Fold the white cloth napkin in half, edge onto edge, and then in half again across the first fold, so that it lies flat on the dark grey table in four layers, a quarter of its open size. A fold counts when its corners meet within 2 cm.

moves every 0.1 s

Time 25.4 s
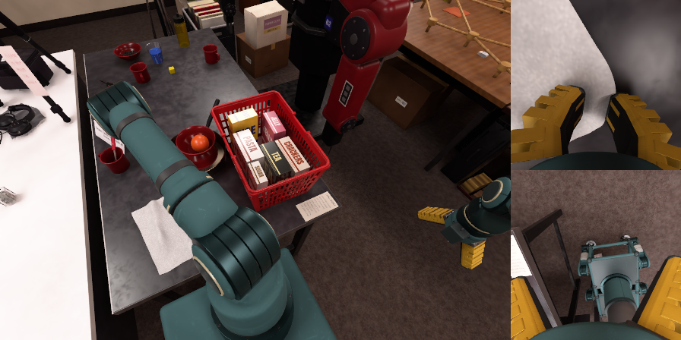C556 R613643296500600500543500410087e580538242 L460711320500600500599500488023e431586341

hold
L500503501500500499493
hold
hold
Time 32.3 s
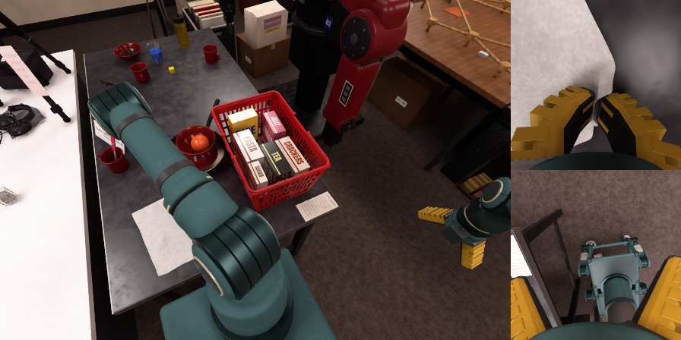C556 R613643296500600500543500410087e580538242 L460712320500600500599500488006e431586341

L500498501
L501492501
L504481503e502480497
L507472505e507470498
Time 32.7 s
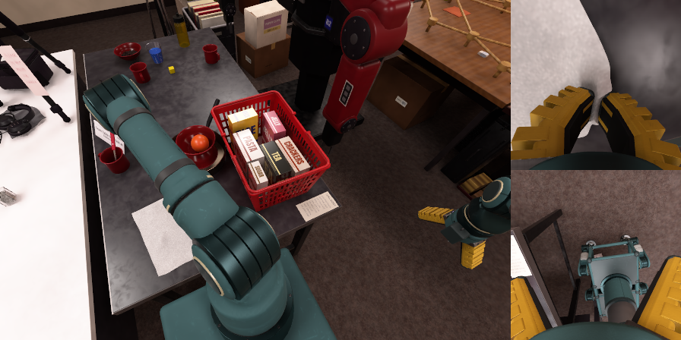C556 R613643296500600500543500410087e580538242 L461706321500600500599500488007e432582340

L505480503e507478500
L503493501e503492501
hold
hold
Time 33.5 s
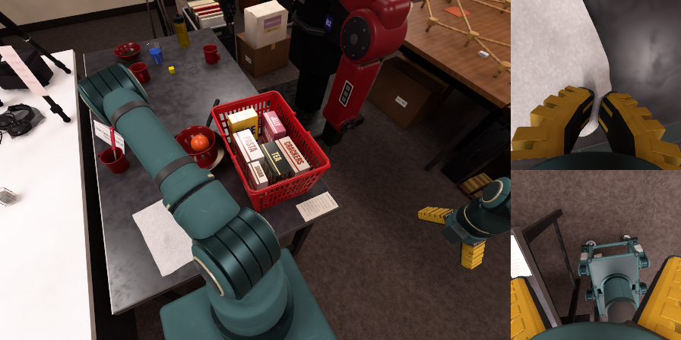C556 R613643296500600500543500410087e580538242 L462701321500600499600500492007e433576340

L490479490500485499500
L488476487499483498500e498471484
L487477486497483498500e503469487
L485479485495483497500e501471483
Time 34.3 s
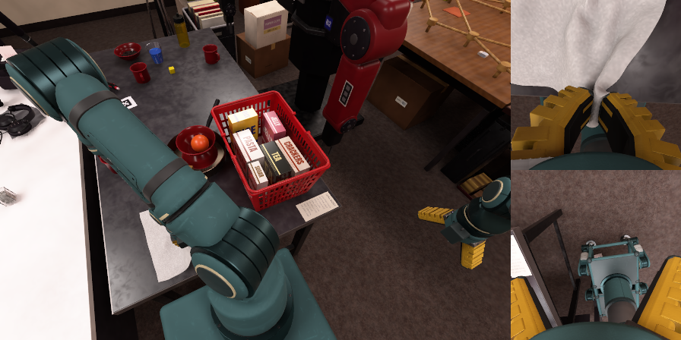C556 R613643296500600500543500410087e580538242 L448687307508600495591495541007e429556324

L481503479501483502500e489503488
L481507479502483504500e490510495
L485507482502486505500e491512498
L493504491501493503500e496507500
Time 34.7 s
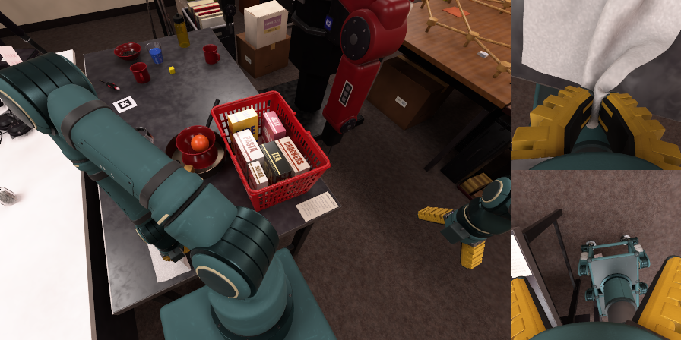C556 R613643296500600500543500410087e580538242 L442689299503600499580498560007e424560320

Le500502501
hold
hold
hold
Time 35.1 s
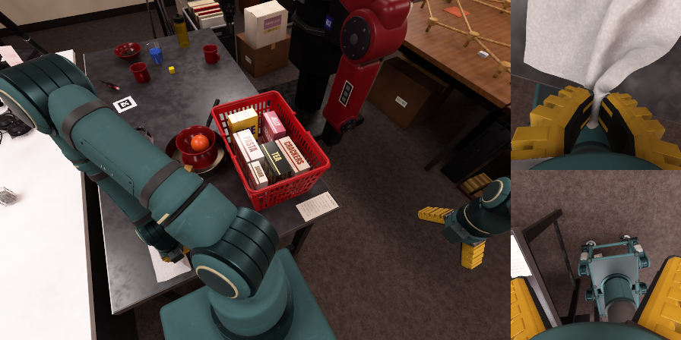C556 R613643296500600500543500410087e580538242 L441689299503600499580499560007e424560320

L494508493500495501500e494510500
L488515485500490501500e489519499
L485518482501488500500e488523498
L485518482501488500500e488523496
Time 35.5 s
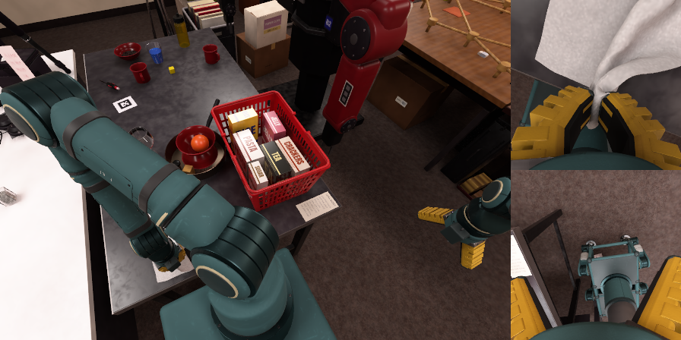C556 R613643296500600500543500410087e580538242 L437695293502600500571499570007e420566319

L486518482500488501500e489523497
L486518481500488501500e490524498
L487517483500488501500e492523499
L488517485500488501500e492522497
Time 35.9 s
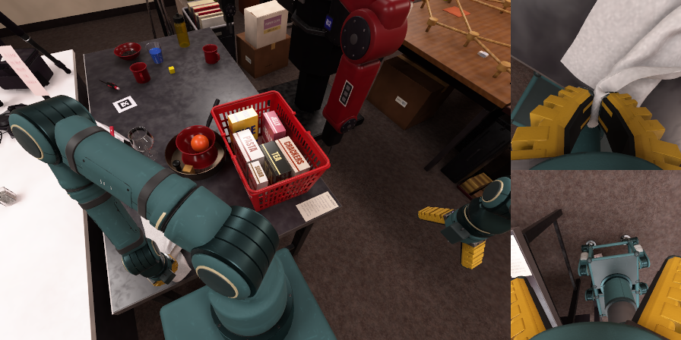C556 R613643296500600500543500410087e580538242 L431703285501600500557499582007e416576318

L493517491500488501500e495521501
L497515495500489501525e498519505
L498508496500493501500e501512507
L496501495e501505503
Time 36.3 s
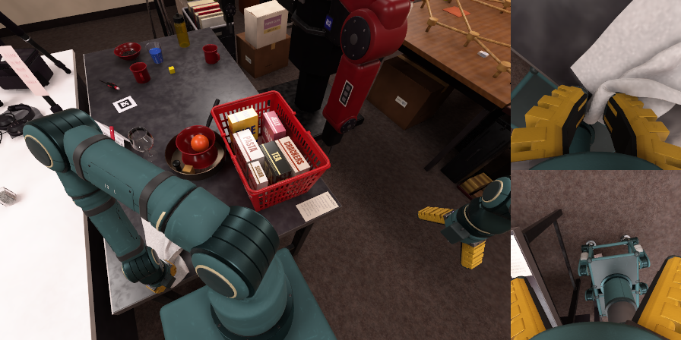C556 R613643296500600500543500410087e580538242 L429708282500600500546500589030e414584319

hold
L499499498
L497501494e500505501
L495503489e500508504
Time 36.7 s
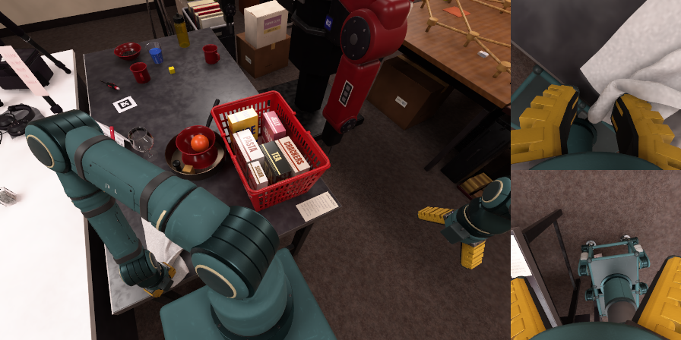C556 R613643296500600500543500410087e580538242 L428708280500600500546500589033e414585319

L493503487e500510503
L493501487e500509502
L493501487e501511504
L494501488e501510504
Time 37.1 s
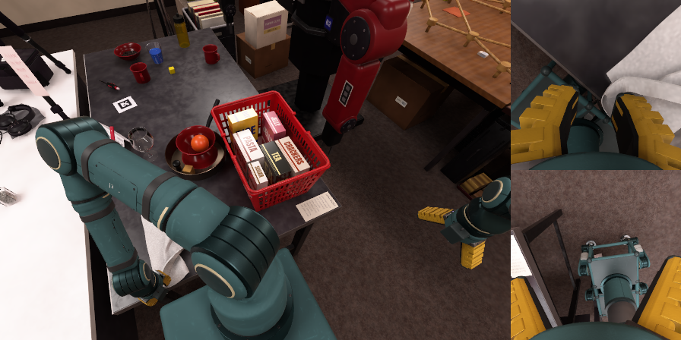C556 R613643296500600500543500410087e580538242 L425709274500600501546500589033e414589320

L496501492e501506504
hold
hold
hold
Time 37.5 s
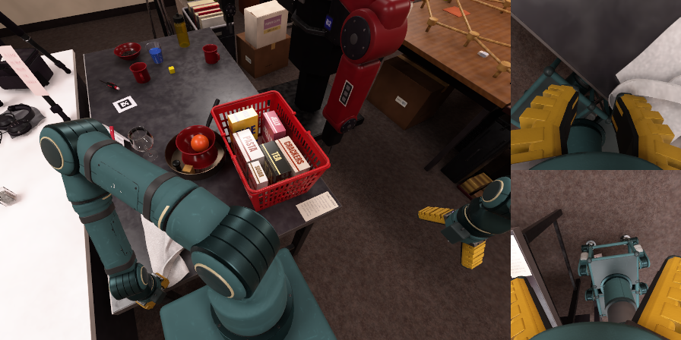C556 R613643296500600500543500410087e580538242 L424708273500600500546500589033e415591321

L500485500e506488509
L500469501e514479518
L504459509500504500500e526474531
L509460520499509499500e537474539
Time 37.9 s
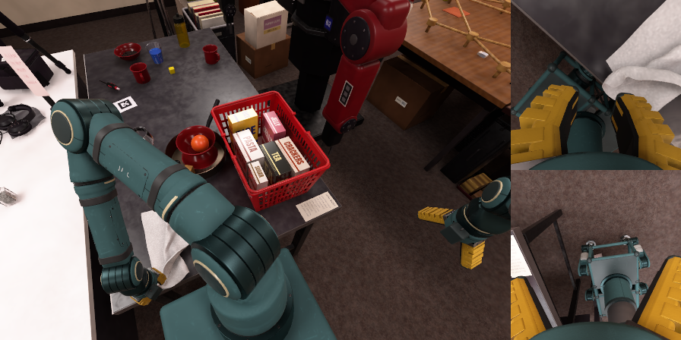C556 R613643296500600500543500410087e580538242 L425695276500600500550500587033e421584329

L514472534500511499500e541475539
L518487545500512500500e541477533
L520495549500513500500
L521497550500514500497
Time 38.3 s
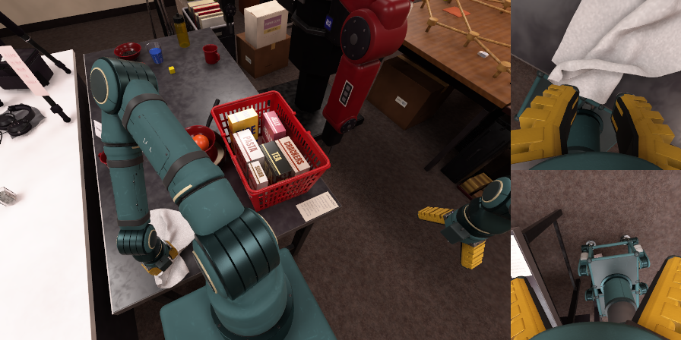C556 R613643296500600500543500410087e580538242 L432689294500600500565500576033e438574343

L521498549500513500500
L521498551500513500500
L521498551500513500500
L520498549500513500500
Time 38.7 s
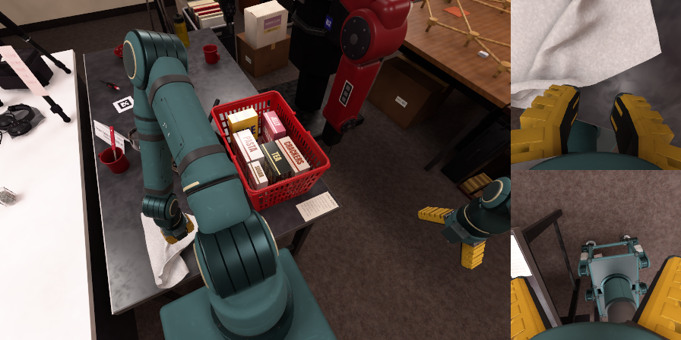C556 R613643296500600500543500410087e580538242 L441688316500600500578500562032e454564350

L520498549500513500500
L519498548501513500500
L517499541501513500500
L514499532500512500500
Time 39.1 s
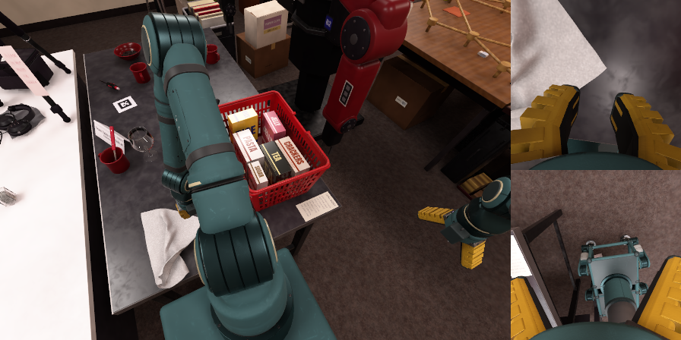C556 R613643296500600500543500410087e580538242 L449688335500600500589500546032e464558351

L507499518500508500500
hold
L500500500
hold
L500503499
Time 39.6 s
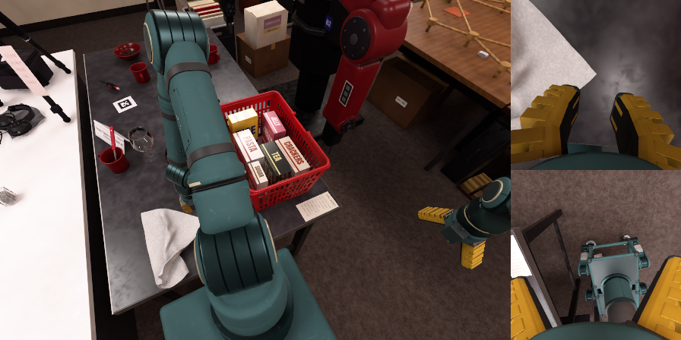C556 R613643296500600500543500410087e580538242 L450688338500600500591500542032e466557351

L497518494500498500500
L494534489500497500500
L492542488500497500500e500552520
L493542488500497500500e500552517
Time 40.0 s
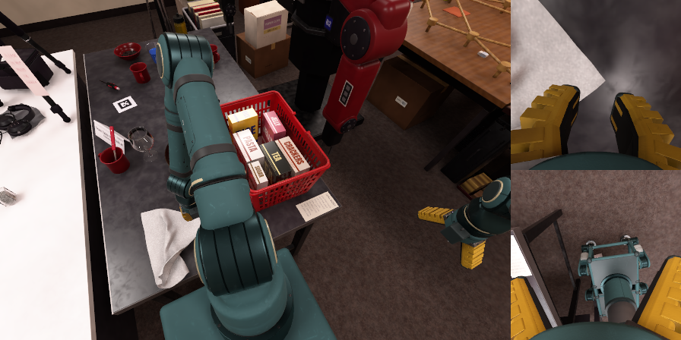C556 R613643296500600500543500410087e580538242 L448700334500600500590500545032e465571357

L496536492
L498529496
L500517499
L500505500
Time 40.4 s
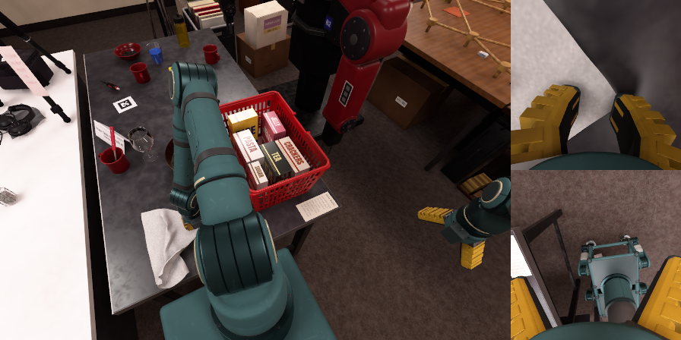C556 R613643296500600500543500410087e580538242 L447712332500600500589500546031e465585361

hold
L501503500500500500497
hold
hold
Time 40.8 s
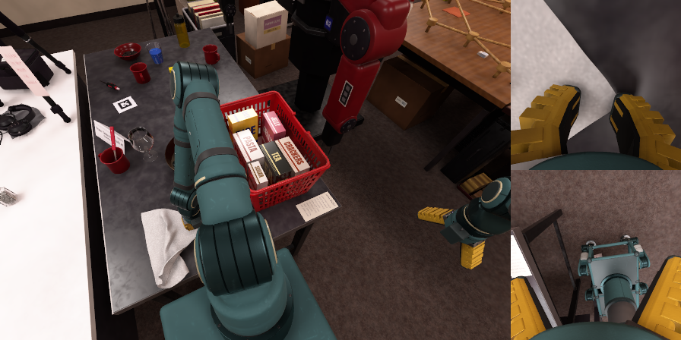C556 R613643296500600500543500410087e580538242 L446712332499600500589501546031e466586361

L501503500500500499490
hold
L501503501500500499493
hold
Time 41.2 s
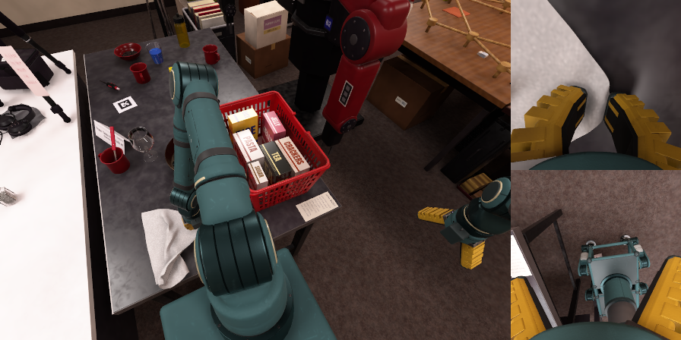C556 R613643296500600500543500410087e580538242 L446712332500600500589500547019e465586361

L501502501500500500491
hold
L501502500500500499493
L501502500500500499493
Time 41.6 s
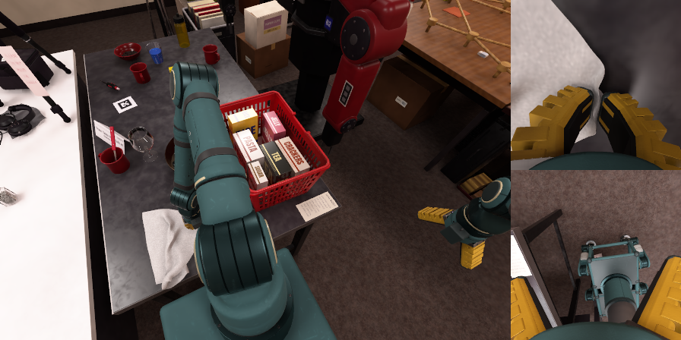C556 R613643296500600500543500410087e580538242 L446712332500600500588500547005e465586361

L501501500500500500508
L501502500500500500495
hold
hold
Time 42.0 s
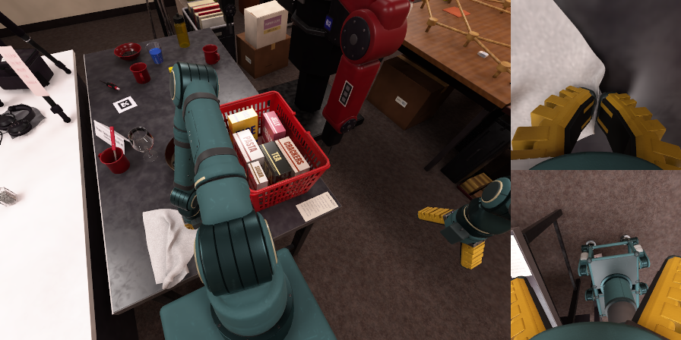C556 R613643296500600500543500410087e580538242 L446712332499600500588501547006e465586361

hold
hold
hold
hold
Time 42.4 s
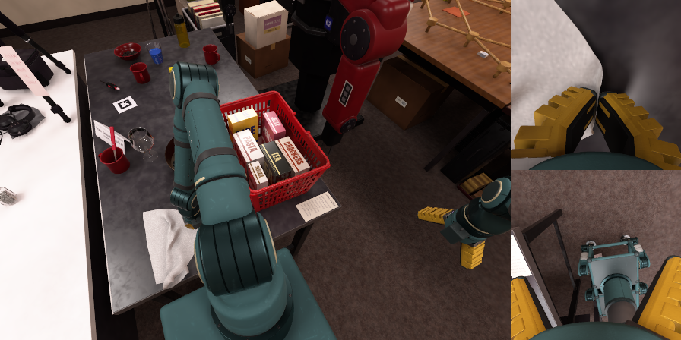C556 R613643296500600500543500410087e580538242 L446712332499600500588501547001e465586361

hold
hold
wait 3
L501500501
L501496500
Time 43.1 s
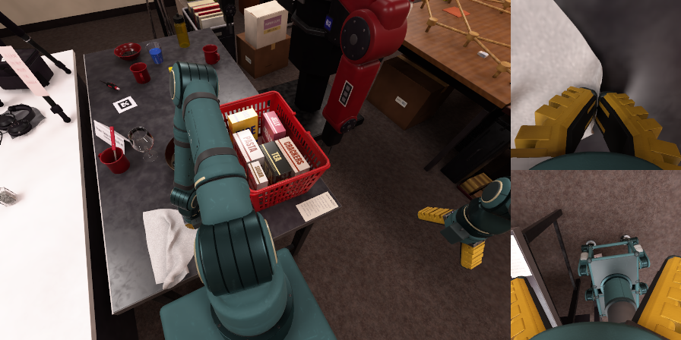C556 R613643296500600500543500410087e580538242 L447712332500600500588500547001e465586361

L499487500
L497474499
L497474498
L499486498
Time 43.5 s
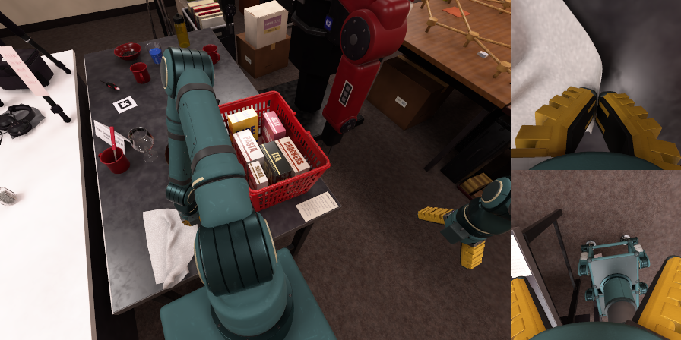C556 R613643296500600500543500410087e580538242 L446703332500600500588500547001e464577359

L500497500
hold
hold
hold
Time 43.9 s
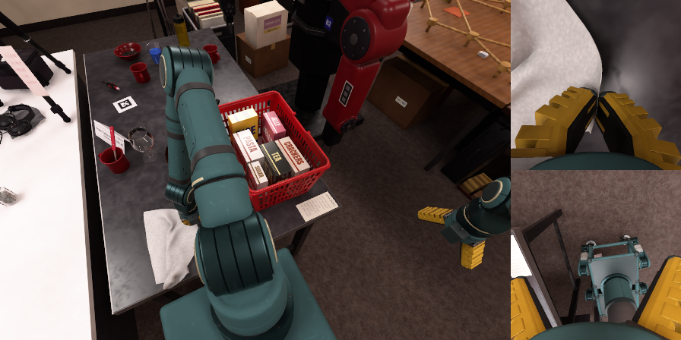C556 R613643296500600500543500410087e580538242 L446703332500600500588500547001e464576358

hold
hold
hold
hold
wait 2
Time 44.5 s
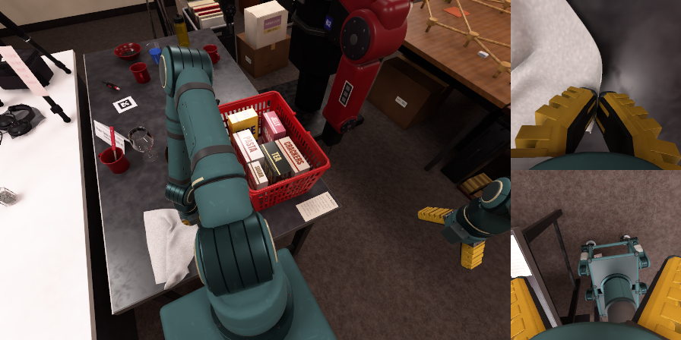C556 R613643296500600500543500410087e580538242 L446703332500600500588500547001e464576358

hold
hold
hold
hold
hold
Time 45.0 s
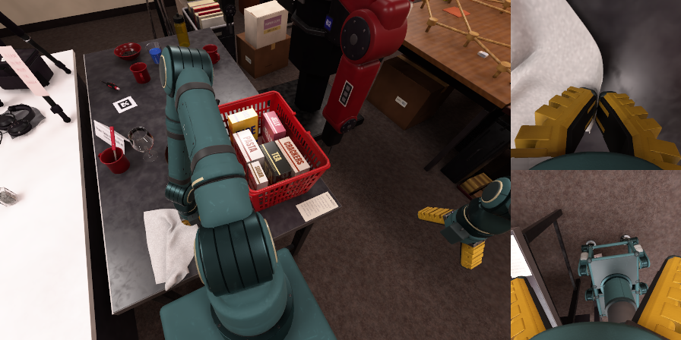C556 R613643296500600500543500410087e580538242 L446703332500600500588500547001e464576358

hold
hold
hold
hold
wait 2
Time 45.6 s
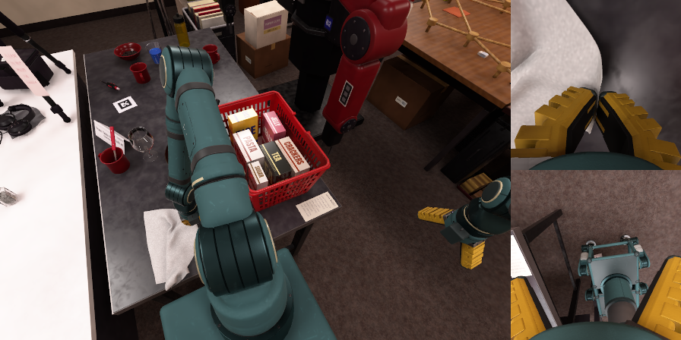C556 R613643296500600500543500410087e580538242 L446703332500600500588500547001e464576358

hold
hold
hold
hold
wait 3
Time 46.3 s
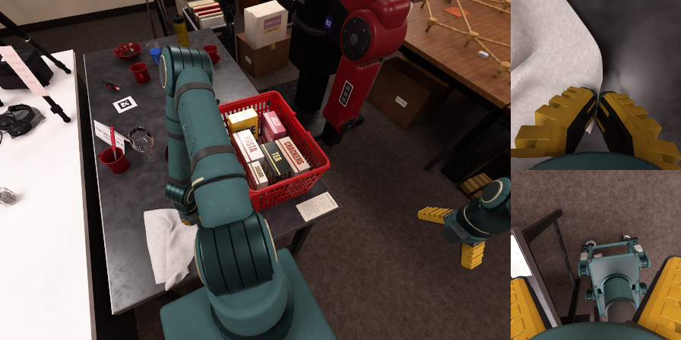C556 R613643296500600500543500410087e580538242 L446703332500600500588500547001e464576358

hold
hold
hold
hold
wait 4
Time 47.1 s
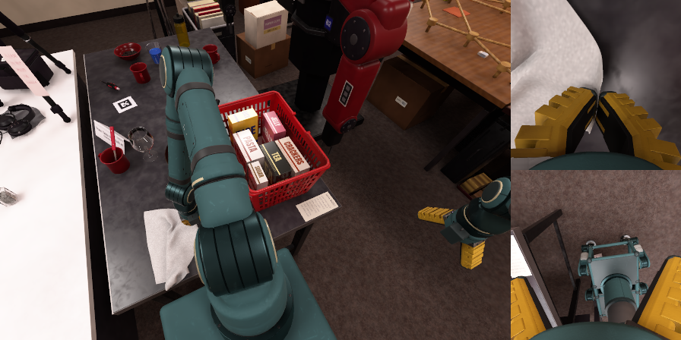C556 R613643296500600500543500410087e580538242 L446703332500600500588500547001e464576358

hold
hold
hold
hold
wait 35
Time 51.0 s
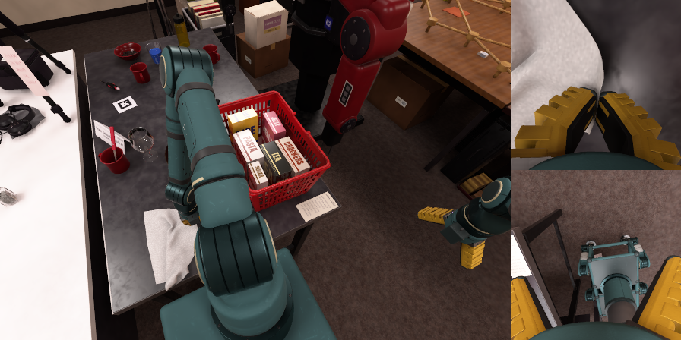C556 R613643296500600500543500410087e580538242 L446703332500600500588500547001e464576358

hold
hold
hold
hold
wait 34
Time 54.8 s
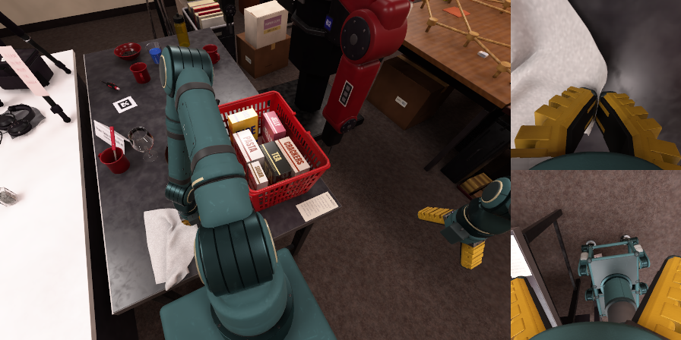C556 R613643296500600500543500410087e580538242 L446703332500600500588500547001e464576358

hold
hold
hold
hold
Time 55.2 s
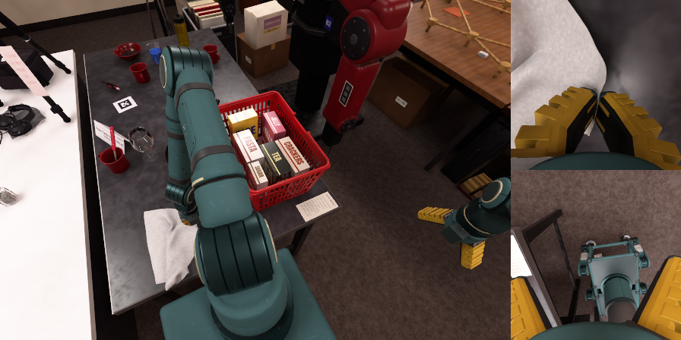C556 R613643296500600500543500410087e580538242 L446703332500600500588500547001e464576358

hold
hold
hold
hold
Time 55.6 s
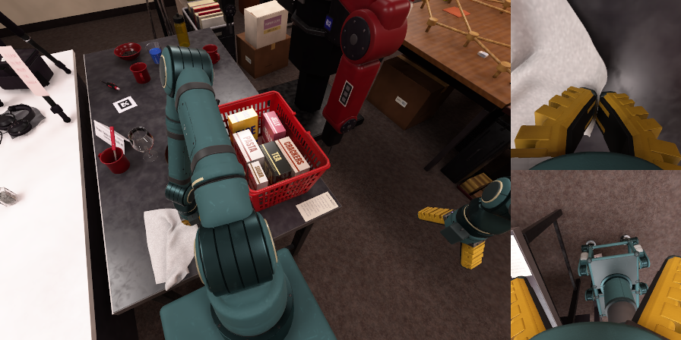C556 R613643296500600500543500410087e580538242 L446703332500600500588500547001e464576358

hold
hold
hold
hold
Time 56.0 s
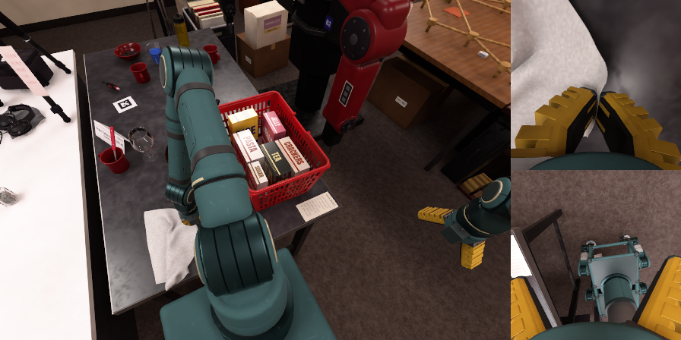C556 R613643296500600500543500410087e580538242 L446703332500600500588500547001e464576358

hold
hold
hold
hold
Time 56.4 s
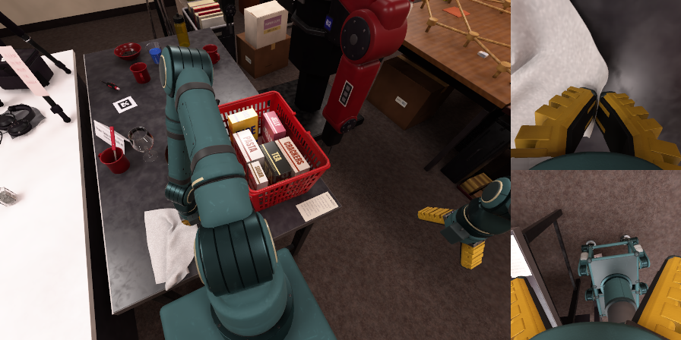C556 R613643296500600500543500410087e580538242 L446703332500600500588500547001e464576358

hold
hold
hold
hold
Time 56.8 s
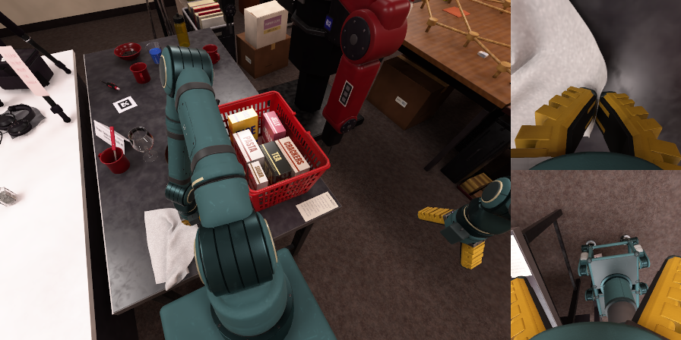C556 R613643296500600500543500410087e580538242 L446703332500600500588500547001e464576358

hold
L494487502500506500500
L488473503500512500500
L485467504500515500500
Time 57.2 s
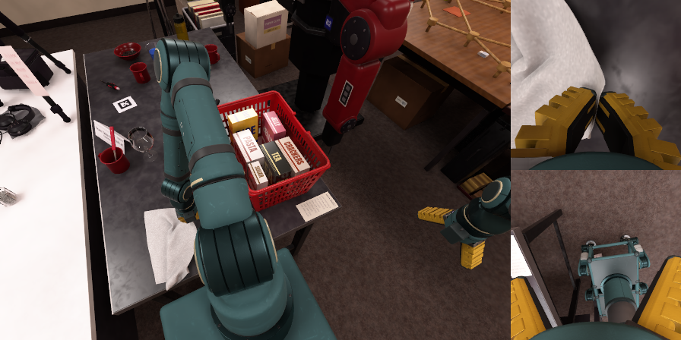C556 R613643296500600500543500410087e580538242 L443697332500600500592500539001e463569355

L484468504500515500500e492465481
L479470505500515500500e490467479
L476475504500514500500e488474480
L471479505500514500500e488482484
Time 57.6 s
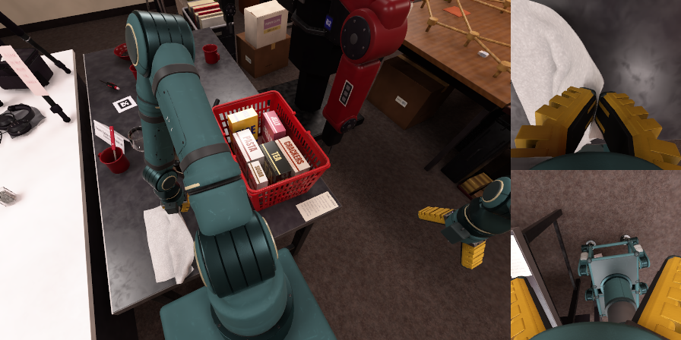C556 R613643296500600500543500410087e580538242 L435684334500600500598500517000e459555347

L469484505500514499500
L468487504500515500500
L472490503499513500500
L483494502500508500500
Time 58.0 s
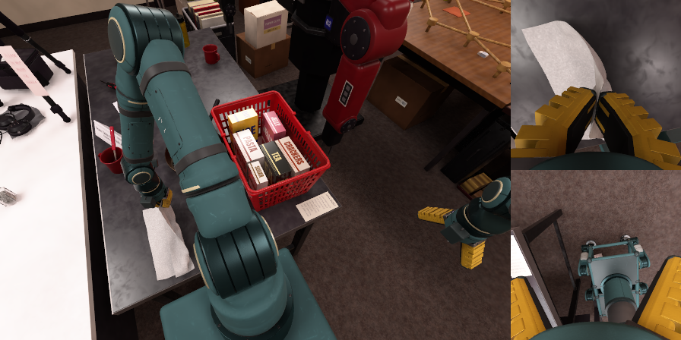C556 R613643296500600500543500410087e580538242 L422678336500600500600500497001e456553344

L494498501500503500500
hold
hold
hold
